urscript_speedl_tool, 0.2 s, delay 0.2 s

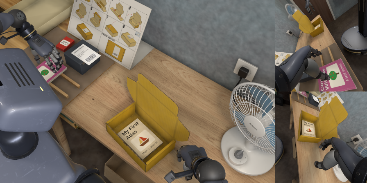R 160 972 414, 0 100 0, -17 0 98, 50, tips 15 14 124, 23 80 125, 7 79 125, -10 40 66, -21 39 59. L -380 1001 885, 3 100 -3, -85 4 52, 83, tips 14 3 125, 20 -94 127, 4 -97 126, -13 -98 121, -28 -98 106. Base. Camera 1116, 0 80 60, 100 -1 0

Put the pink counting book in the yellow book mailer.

speedl(in_tool([0.000, 0.000, 0.000, 0.00, 0.00, 0.00]), a=5) # right
rq_move(120) # right
set_thumb([0.000, 0.000, 0.000]) # right
set_index([0.000, 0.000, 0.000]) # right
set_middle([0.000, 0.000, 0.000]) # right
set_ring([0.000, 0.000, 0.000]) # right
set_little([0.000, 0.000, 0.000]) # right
speedl(in_tool([-0.009, 0.090, 0.073, -0.02, 0.00, 0.28]), a=5) # left
rq_move(14) # left
set_thumb([-0.003, 0.027, -0.010]) # left
set_index([-0.001, -0.024, -0.009]) # left
set_middle([0.000, -0.025, -0.011]) # left
set_ring([0.000, -0.030, -0.005]) # left
set_little([0.000, -0.024, -0.017]) # left
set_base([0.000, 0.000, 0.00])
